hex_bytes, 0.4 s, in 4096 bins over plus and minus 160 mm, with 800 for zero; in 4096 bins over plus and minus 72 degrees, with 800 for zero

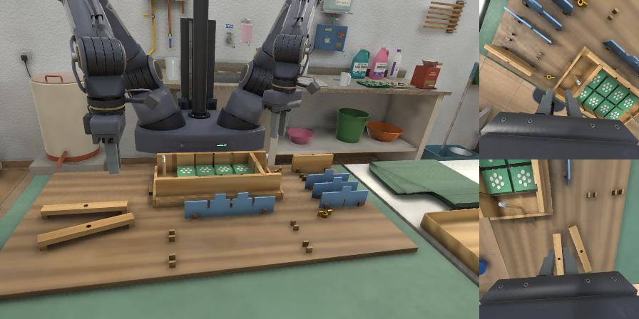R -247 310 573, 0 100 0, 22 0 -98, 17. L 130 290 793, 0 100 0, -74 0 -67, 24. Base. Camera 452, 3 43 90, 100 -7 0

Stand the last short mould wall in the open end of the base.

800800800800800800D7794447693F7FE7FC42DC7F800800800
